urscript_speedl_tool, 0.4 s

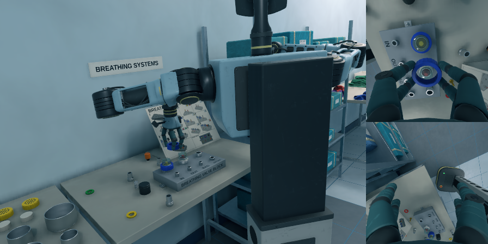R 424 231 1225, 0 100 0, 27 0 -96, 112, tips 19 -66 131, 19 66 131, -19 66 131, -19 -66 131. L -78 383 1080, -1 100 0, -54 0 84, 42, tips 19 29 131, 19 -29 131, -19 -29 131, -19 28 131. Base. Camera 525, -2 25 97, 100 9 0

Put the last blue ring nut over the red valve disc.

speedl(in_tool([0.002, -0.001, 0.001, 0.00, 0.00, 0.00]), a=5) # right
rq_move(0) # right
set_thumb([0.000, 0.000, 0.000]) # right
set_index([0.000, 0.000, 0.000]) # right
set_middle([0.000, 0.000, 0.000]) # right
set_ring([0.000, 0.000, 0.000]) # right
speedl(in_tool([-0.058, -0.015, 0.027, 0.00, 0.00, -0.36]), a=5) # left
rq_move(194) # left
set_thumb([0.000, 0.000, 0.000]) # left
set_index([0.000, 0.000, 0.000]) # left
set_middle([0.000, 0.000, 0.000]) # left
set_ring([0.000, 0.000, 0.000]) # left
set_base([0.000, 0.000, 0.000])
